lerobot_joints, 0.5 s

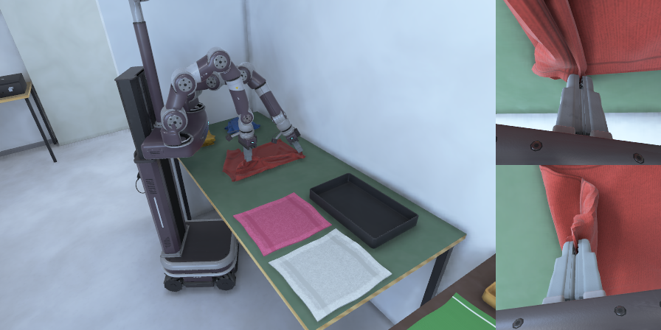R joints -17 25 29 113 6 14 -19, 353 -93 870, -2 2 -100, -51 86 3, 4. L joints -16 69 -3 85 104 -10 -85, 621 69 814, 47 4 -88, -10 100 -1, 2. Torso joints 718. Base. Camera 441 -1406 1629, -6 85 -52, 100 3 -7
{"right_j1.pos": -17.3, "right_j2.pos": 25.3, "right_j3.pos": 28.6, "right_j4.pos": 113.3, "right_j5.pos": 5.9, "right_j6.pos": 13.8, "right_j7.pos": -18.9, "right_grip.pos": 4, "left_j1.pos": -15.9, "left_j2.pos": 69.4, "left_j3.pos": -3.4, "left_j4.pos": 84.6, "left_j5.pos": 104.1, "left_j6.pos": -10.1, "left_j7.pos": -84.9, "left_grip.pos": 2, "t1.pos": 718.0, "forward.pos": 0.0, "left.pos": 0.0, "turn_left.pos": 0.0}

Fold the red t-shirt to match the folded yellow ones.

{"right_j1.pos": -22.7, "right_j2.pos": 30.3, "right_j3.pos": 31.1, "right_j4.pos": 111.8, "right_j5.pos": 1.0, "right_j6.pos": 7.3, "right_j7.pos": -8.8, "right_grip.pos": 1, "left_j1.pos": -15.9, "left_j2.pos": 69.4, "left_j3.pos": -3.4, "left_j4.pos": 84.5, "left_j5.pos": 104.0, "left_j6.pos": -10.1, "left_j7.pos": -84.9, "left_grip.pos": 5, "t1.pos": 718.0, "forward.pos": 0.1, "left.pos": -0.2, "turn_left.pos": 0.0}
